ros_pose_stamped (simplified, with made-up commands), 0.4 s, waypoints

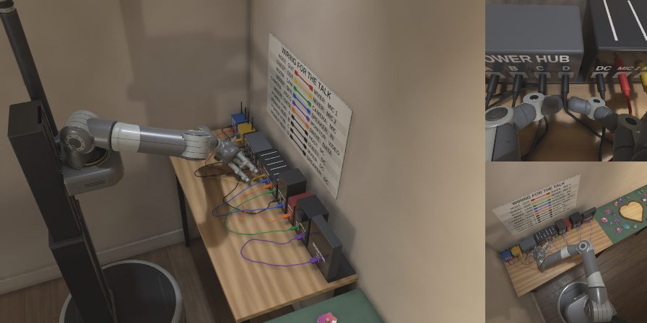R 723 167 39, 73 -2 -69, -4 -100 -1, 7, tips 0 -17 158, 30 125 157, 0 13 160, -30 122 159. Base. Camera 155 -1349 1382, 26 72 -64, 94 -35 -1
pose: {position: {x: 0.7232, y: 0.1667, z: 0.0390}, orientation: {x: 0.918, y: -0.022, z: 0.396, w: 0.002}}
gripper: {position: 0.0067}
thumb: {thumb_x: 0.0000, thumb_y: -0.0171, thumb_z: 0.1584}
index: {index_x: 0.0303, index_y: 0.1247, index_z: 0.1570}
middle: {middle_x: 0.0000, middle_y: 0.0129, middle_z: 0.1600}
ring: {ring_x: -0.0303, ring_y: 0.1222, ring_z: 0.1592}
base: {forward: 0.0000, left: 0.0000, turn_left: 0.000}

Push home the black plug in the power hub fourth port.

pose: {position: {x: 0.7235, y: 0.1668, z: 0.0387}, orientation: {x: 0.918, y: -0.024, z: 0.397, w: -0.002}}
gripper: {position: 0.0000}
thumb: {thumb_x: 0.0000, thumb_y: -0.0118, thumb_z: 0.1579}
index: {index_x: 0.0303, index_y: 0.1247, index_z: 0.1572}
middle: {middle_x: 0.0000, middle_y: 0.0050, middle_z: 0.1601}
ring: {ring_x: -0.0303, ring_y: 0.1252, ring_z: 0.1564}
